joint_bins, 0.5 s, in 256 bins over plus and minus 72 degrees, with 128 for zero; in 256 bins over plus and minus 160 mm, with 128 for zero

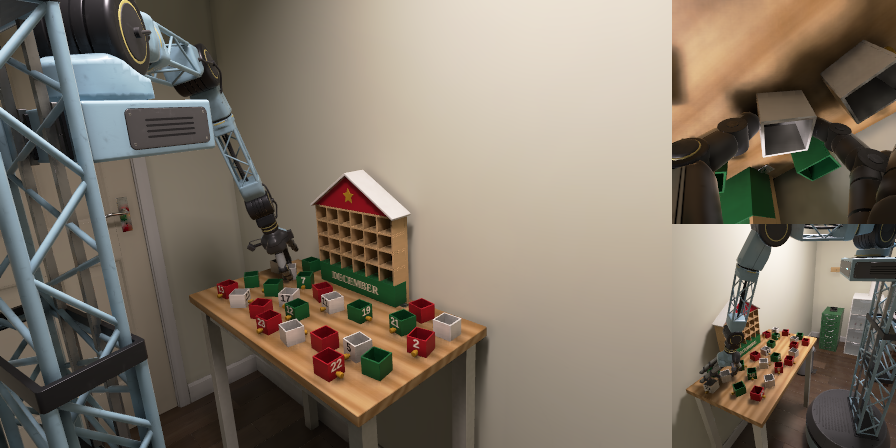R joints -37 85 -14 79 -6 1 6, 759 294 35, 34 -5 -94, 75 62 24, 49, tips 0 -38 176, 30 118 162, 0 34 178, -30 116 164. Torso joints 851. Camera -294 -697 562, 78 57 -25, 57 -82 -7

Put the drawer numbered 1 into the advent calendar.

127 118 128 137 128 129 128 55 128 131 127 128 122 132 128 124 127 128 120 133 128
